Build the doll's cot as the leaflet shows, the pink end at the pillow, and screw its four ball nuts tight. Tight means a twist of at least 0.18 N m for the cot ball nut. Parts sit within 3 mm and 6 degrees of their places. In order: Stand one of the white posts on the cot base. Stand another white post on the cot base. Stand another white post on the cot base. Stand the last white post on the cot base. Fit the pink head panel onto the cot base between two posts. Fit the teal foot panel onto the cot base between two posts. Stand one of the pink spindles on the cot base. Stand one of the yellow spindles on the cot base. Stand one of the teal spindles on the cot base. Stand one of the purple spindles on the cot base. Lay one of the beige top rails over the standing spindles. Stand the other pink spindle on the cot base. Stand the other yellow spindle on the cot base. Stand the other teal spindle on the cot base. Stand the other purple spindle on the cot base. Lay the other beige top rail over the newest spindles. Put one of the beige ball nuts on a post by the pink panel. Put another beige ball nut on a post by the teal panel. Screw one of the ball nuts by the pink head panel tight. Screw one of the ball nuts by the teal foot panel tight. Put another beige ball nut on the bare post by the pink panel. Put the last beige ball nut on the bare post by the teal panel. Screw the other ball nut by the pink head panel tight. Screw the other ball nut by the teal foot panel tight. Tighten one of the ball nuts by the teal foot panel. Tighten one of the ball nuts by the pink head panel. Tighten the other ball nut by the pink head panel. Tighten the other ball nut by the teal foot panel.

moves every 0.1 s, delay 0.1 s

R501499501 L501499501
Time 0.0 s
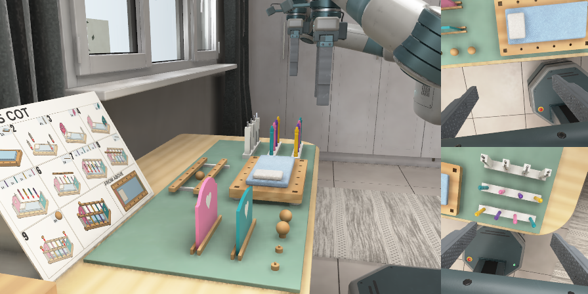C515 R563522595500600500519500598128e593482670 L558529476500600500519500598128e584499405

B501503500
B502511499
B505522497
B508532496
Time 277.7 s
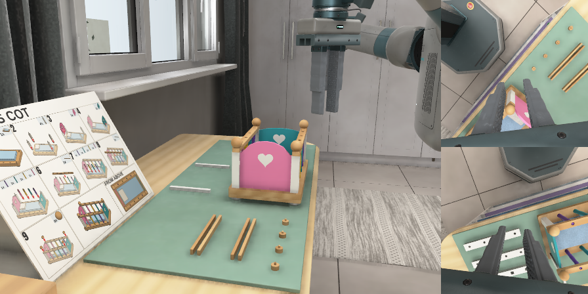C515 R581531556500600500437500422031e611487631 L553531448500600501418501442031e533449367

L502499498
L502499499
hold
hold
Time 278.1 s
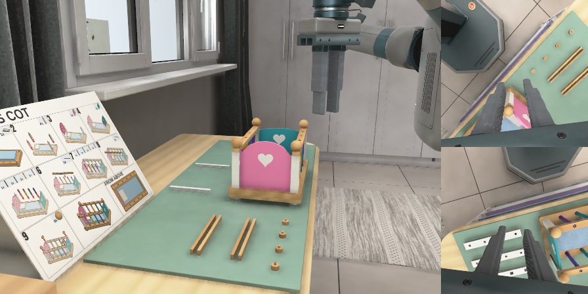C515 R582531557500600500438500421031e612488631 L553531447501600500419500441031e534449366

hold
hold
hold
hold
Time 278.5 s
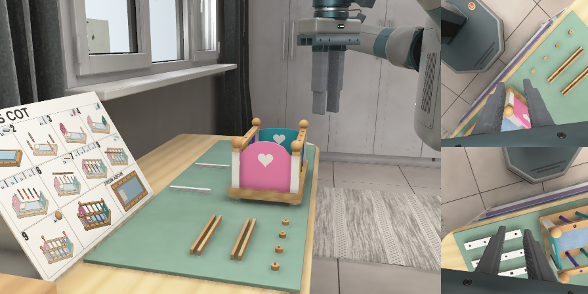C515 R582531557500600500438500421031e612488631 L553531447501600500419500441031e534449366

hold
hold
hold
hold
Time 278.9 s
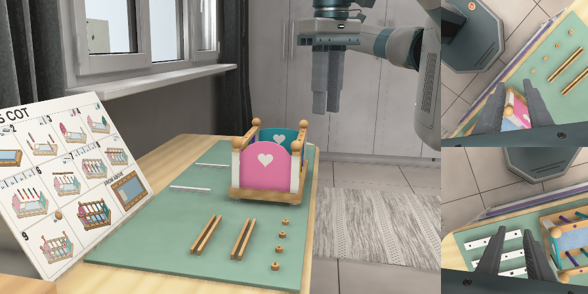C515 R582531557500600500438500421031e612488631 L553531447501600500419500441031e534449366

done
